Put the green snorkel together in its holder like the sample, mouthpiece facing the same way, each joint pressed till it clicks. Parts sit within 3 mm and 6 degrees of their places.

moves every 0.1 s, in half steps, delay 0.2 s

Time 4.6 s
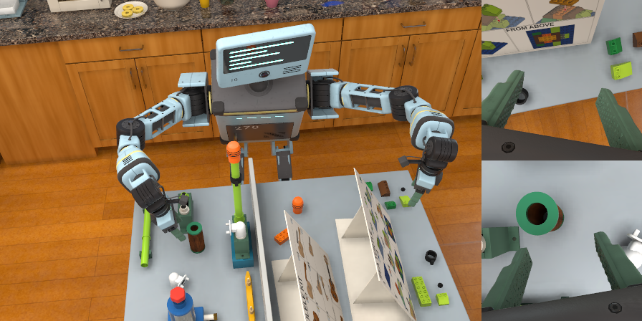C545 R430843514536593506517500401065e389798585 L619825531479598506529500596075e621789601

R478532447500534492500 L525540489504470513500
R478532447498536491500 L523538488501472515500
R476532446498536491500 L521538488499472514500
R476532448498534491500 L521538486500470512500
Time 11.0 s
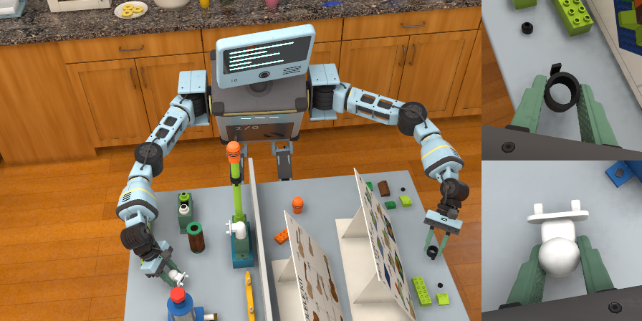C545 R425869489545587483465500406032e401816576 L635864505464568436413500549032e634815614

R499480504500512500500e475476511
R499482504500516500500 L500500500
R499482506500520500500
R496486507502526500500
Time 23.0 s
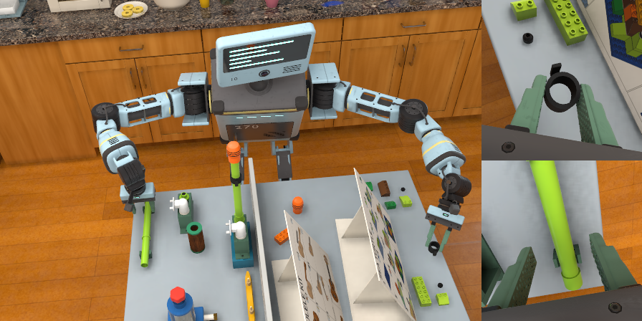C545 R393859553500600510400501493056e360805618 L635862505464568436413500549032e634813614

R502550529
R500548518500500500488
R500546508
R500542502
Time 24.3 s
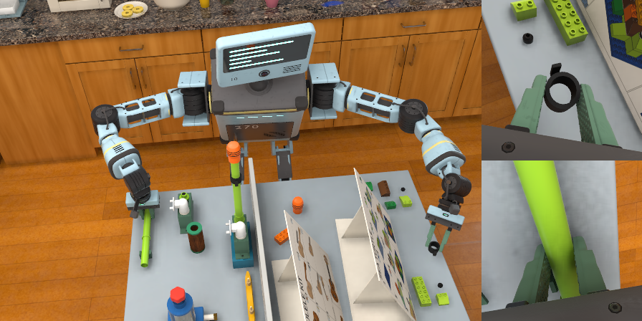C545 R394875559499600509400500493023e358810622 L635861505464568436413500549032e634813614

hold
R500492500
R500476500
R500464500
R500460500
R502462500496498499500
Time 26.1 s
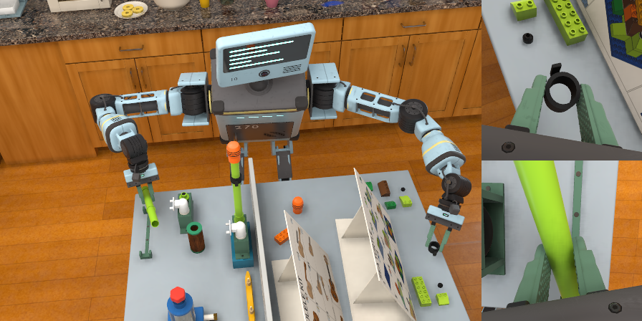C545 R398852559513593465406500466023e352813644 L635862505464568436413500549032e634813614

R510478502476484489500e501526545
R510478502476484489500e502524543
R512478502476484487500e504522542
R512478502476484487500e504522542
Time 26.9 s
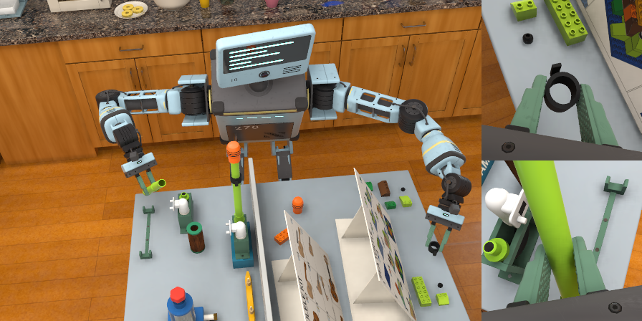C545 R403842560540570441417500444023e352823662 L635862505464568436413500549032e634814614

R513476505479482484500
R513476505479484484500
R513474507479484482500e507506518
R511474506482484480500e505502517
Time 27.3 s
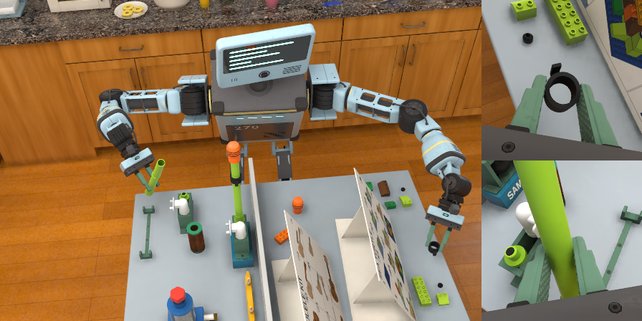C545 R406836561556554437425500434023e354827668 L635862505464568436413500549032e634814614

R511476506481484482500e504506511
R511474506479484482500e504512509
R511474508482484480500e503510505
R513474509482484478500e502504500
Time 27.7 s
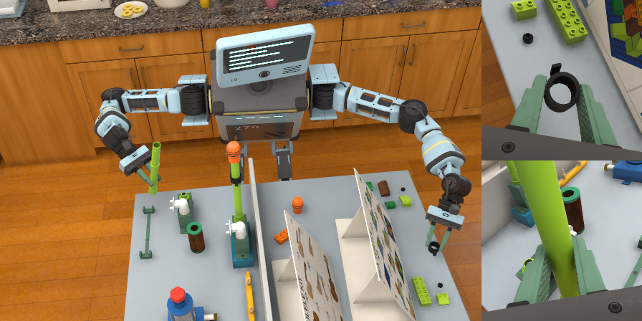C545 R408830563572533438435500424023e355828671 L635861505464568436413500549032e634814614

R513474509482482478500e501506496
R511476508484484480500e499500494
R507480507489488484500e499496496
R505486505492492488500e498494498
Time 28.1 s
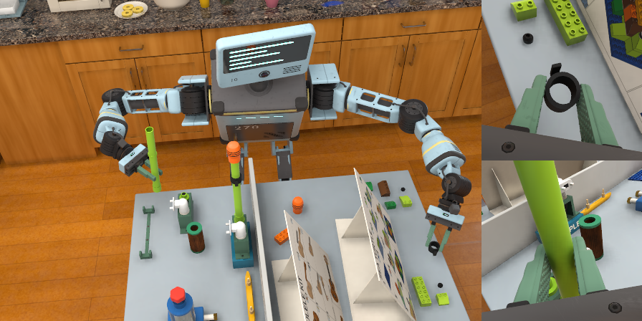C545 R411825565582514445444500417023e355829671 L635862505464568436413500549032e634814614

Re499496496
hold
hold
hold
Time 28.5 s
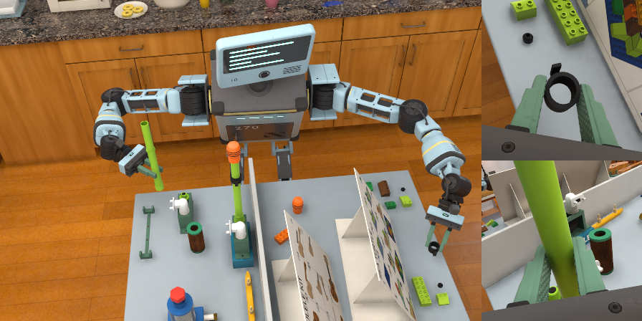C545 R411824565584509447446500416023e355828671 L635862505464568436413500549032e634814614

R522508500
R545514499
R558516497
R562518498
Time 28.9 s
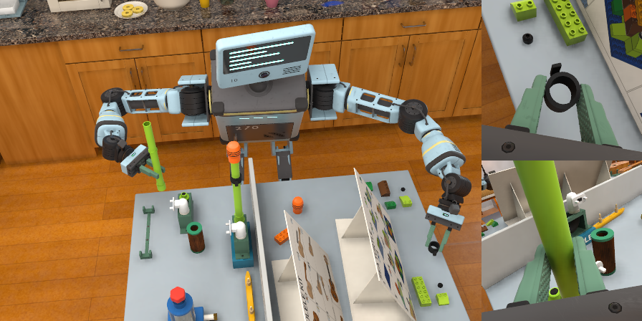C545 R416825565584509447446500416023e354828670 L635861505464568436413500549032e634814614

R560518498
R551516498500500502500
R537512499
R524508501
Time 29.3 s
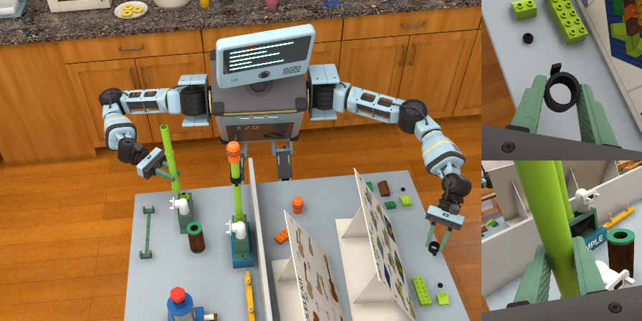C545 R430829565584510447446500416023e353826666 L635862505464568436413500549032e634814614

R510512500
R504516501
R500512500
R500510500
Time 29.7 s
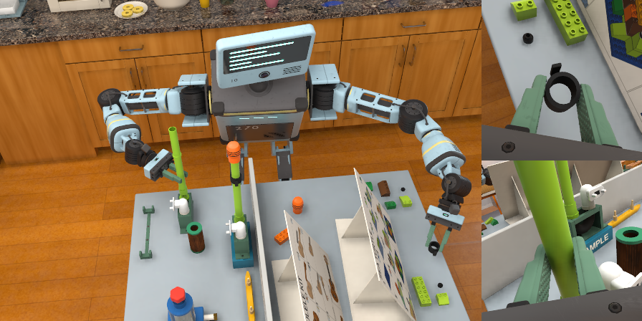C545 R432832565584510447446500416023e353825665 L635861505464568436413500549032e634814614

R498512500
R500512500
R500510498
hold
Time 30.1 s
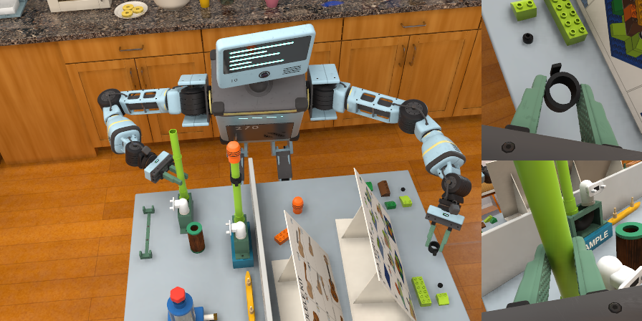C545 R432834565584510447446500416023e353826665 L635861505464568436413500549032e634814614

hold
hold
R500512500
R500526500
R500528500
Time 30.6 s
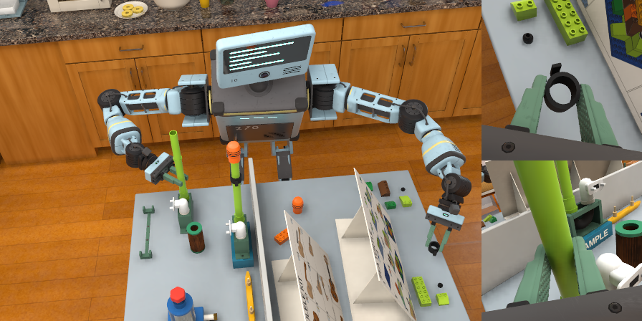C545 R432835565584510447446500416023e353826665 L635861505464568436413500549032e634814614

R500534500e498494500
R498540498
R498544498
R500542500
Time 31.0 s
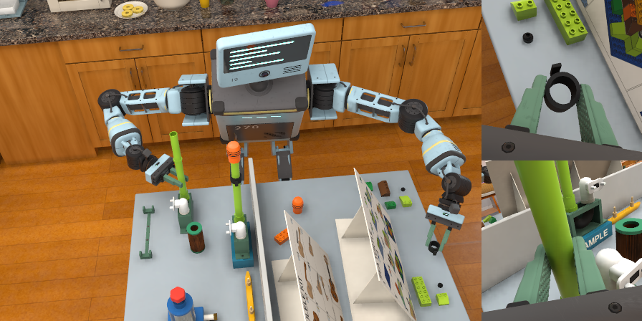C545 R432837565584507446446499416024e353826665 L635861506464568436413500549032e634813614

hold
hold
hold
R500518500
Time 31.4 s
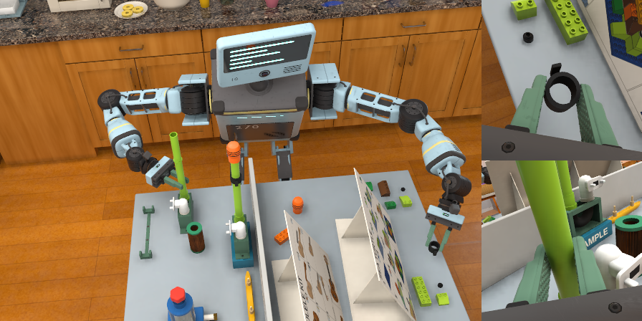C545 R432838565584507446446499416023e353826664 L635862506464568436413500549032e634814614

R500508500505500505519
R500504500
hold
hold
R495500503500498500503 L498496502
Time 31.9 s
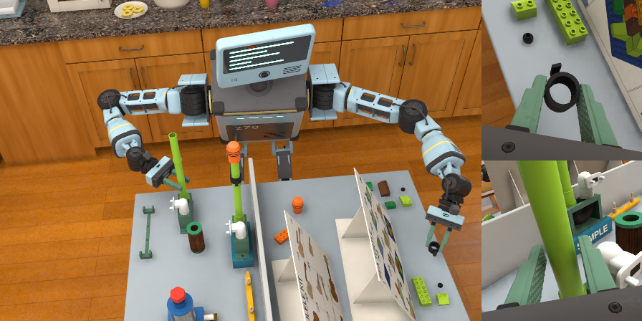C545 R432839565584509446446500416042e353825665 L635861505464568436413500549032e634814614

R472498517 L485478511498500502500
R449494532500500500503 L472454527
R440492543 L462430539495500503500
R443492542 L454420546493500505500
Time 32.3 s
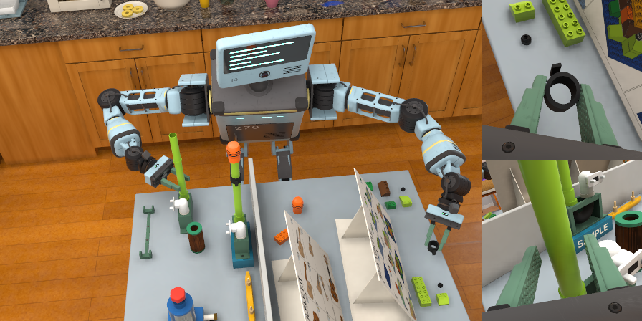C545 R428839567584510447447500415048e354827671 L632858507464567436413500549032e637811618

R465496523 L452418547493500505500
L450416545493500505500
L450416545493500505500
L450416547493500505500
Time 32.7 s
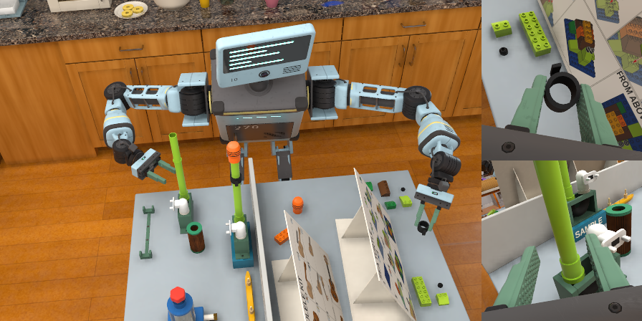C545 R418837574584510447447500415048e357828679 L622841517462563432413500549032e641809632

R500500500 L450416547493500505500
L448416547493500505500
L448416547493500505500
L450414545493500507500
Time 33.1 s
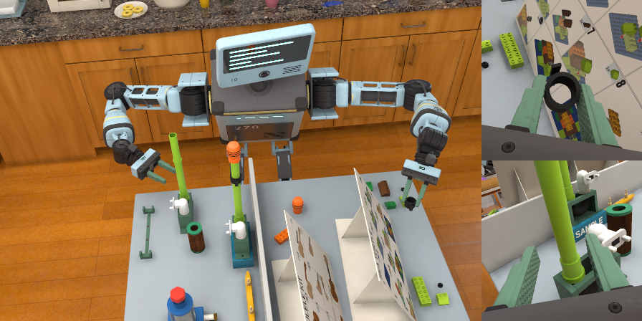C545 R418837574584510447447500415048e357828679 L611822527461558428412500548032e643809640

L450416545493500507500
L452420545493500505500
L458430538493500503500
L468446528
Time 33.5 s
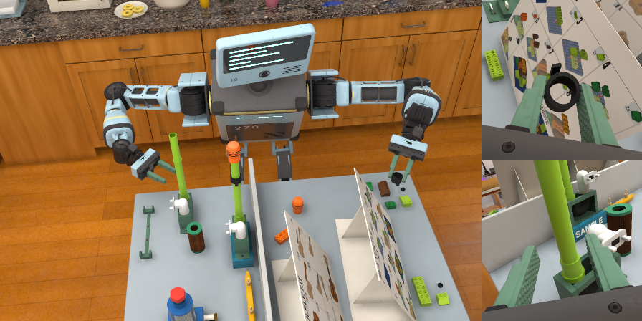C545 R418837574584510447447500415048e357828679 L598801538459551424412500547032e644809644

L483472515498502502500
L495490505
hold
hold
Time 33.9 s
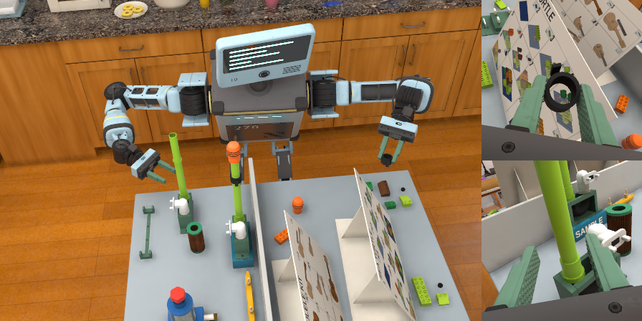C545 R418837574584510447447500415048e357828679 L594794542459549423412500548032e644807643

B499500499
B497497494
B493492485
B487486473
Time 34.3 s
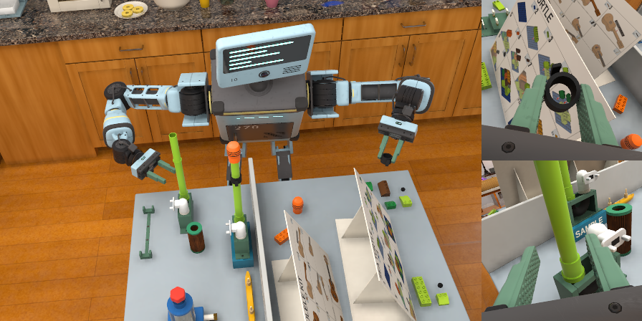C545 R416837576584510446446500416048e356828680 L592794541457549424413500549032e643807643

B481480463
B476475454
R498500504 B473471447
B470469441
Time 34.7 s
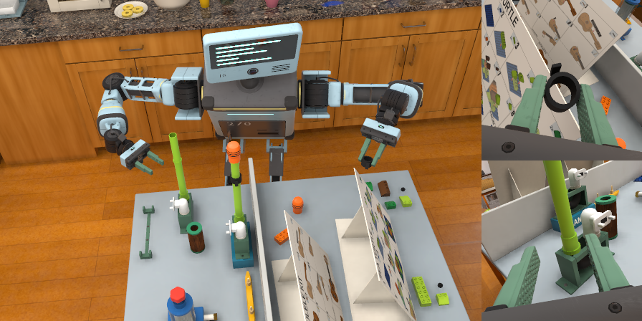C545 R396837595576510436436500423048e350828703 L566794540448549430419500559032e631807635

B468468437
B467467436
L502500502 B467467437
B469469440
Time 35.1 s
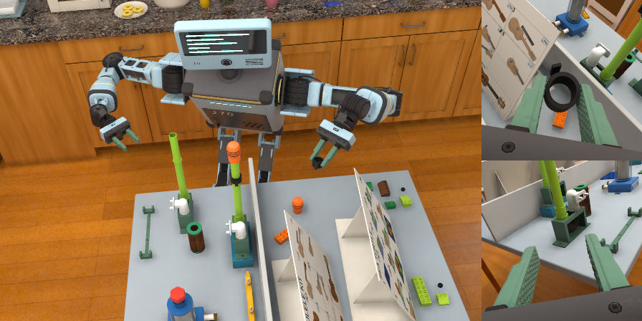C545 R369837631563510423422500437048e345828744 L525794544436549441432500573032e608807625

B472472444
B475475451
B479478459
B484483468
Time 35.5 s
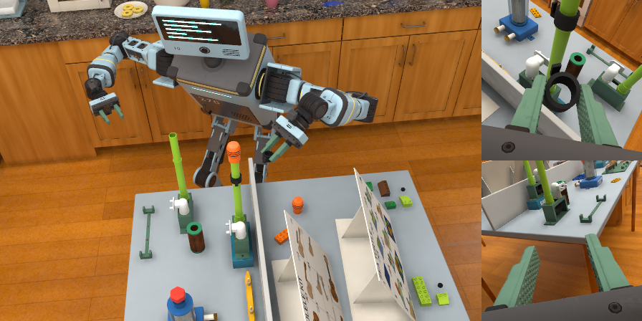C545 R353837661551510414414500449048e347828783 L495794552428549451444500583032e586807620

B490489478
B496495490
hold
hold
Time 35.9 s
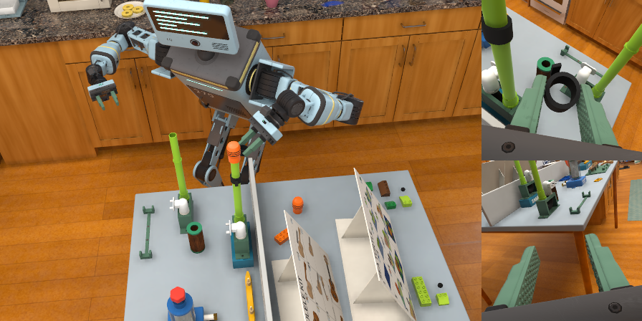C545 R347837677544510411411500455048e350828798 L481794558425549456450500586032e576808619

hold
hold
hold
hold
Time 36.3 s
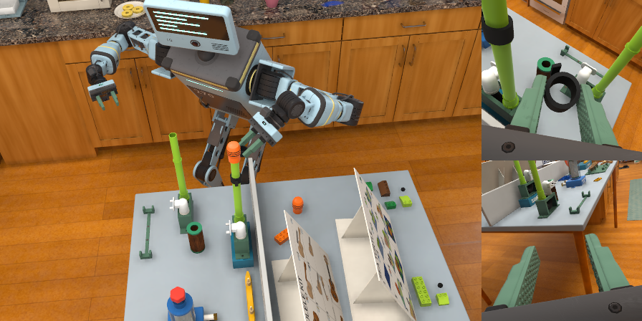C545 R348837676545510411411500455048e350828797 L482794557425549456450500586032e577808619

L480488503501494497500
L455474505504486494500e463474462
L435464508506480492500e443462448
L428462507507478491500e426456442
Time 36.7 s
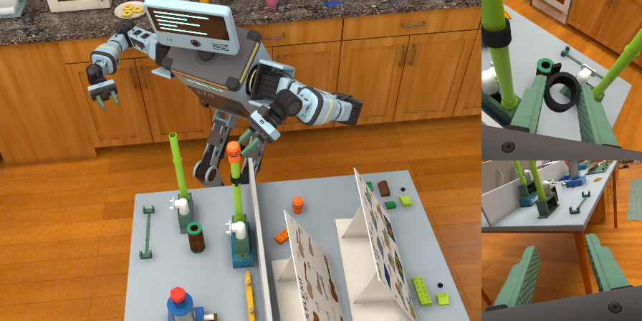C545 R348837676545510411411500455048e350828798 L477791558428551453445500584032e573805615

L424456508506474492500
L422458507505472492500
L417456504506470494500e390440454
L414460503508468493500
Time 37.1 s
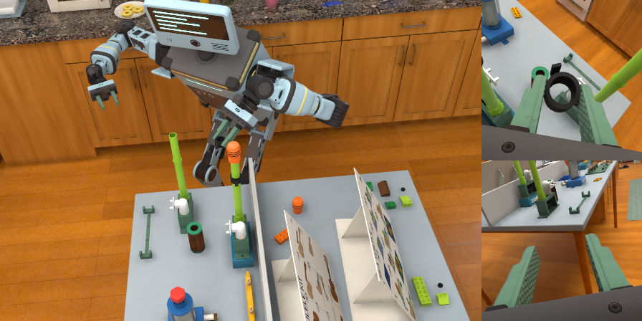C545 R348837676545510411411500455048e350828798 L461782559441558443431500572032e555793603

L414468503508468493500
L416472503506468494500
L417484504507470495500
L420498508507472495500
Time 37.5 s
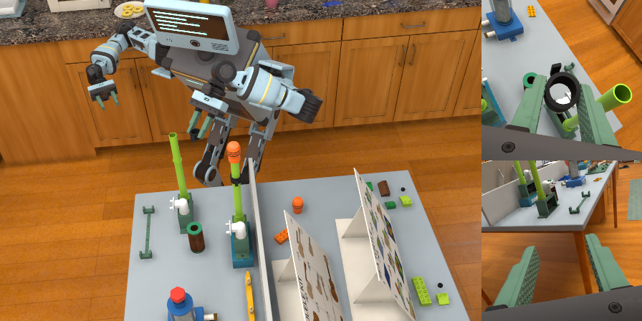C545 R347837676545510411411500455048e350828798 L442774559459564435415500553032e530780597

L432504507505476496500
L446504504504480499500
L471504502
L492502501500498500500
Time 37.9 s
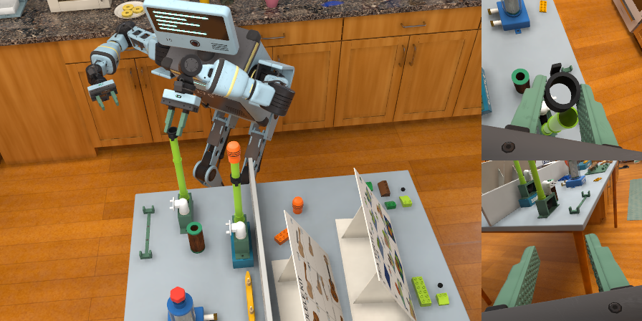C545 R347837676545510411411500455048e350828798 L427774560473569432407500536032e509773598

L502500499500500500500
hold
L499500503
L505502515
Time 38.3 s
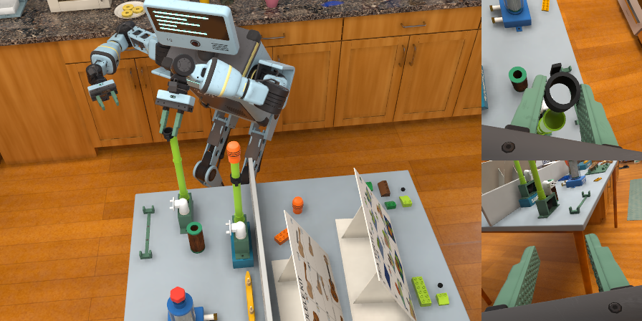C545 R348837676545510411411500455048e350828798 L426775560475569432406500535032e508773599

L511504526
L513504525
L508504516e511494502
L503508508
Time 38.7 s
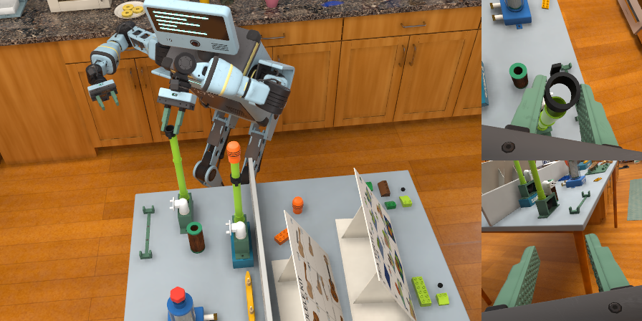C545 R348837676545510411411500455048e350828798 L427775564474568432406500535032e510773599

L501514502
L500514500
L500510500
L500512500
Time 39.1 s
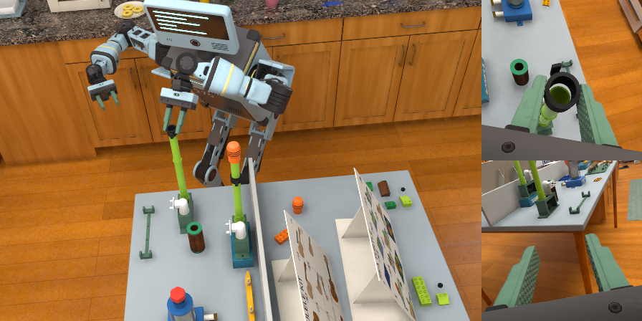C545 R347837676545510411411500455048e350828798 L428778565474569432406500535032e511773598

L500512500
L500508500
hold
hold
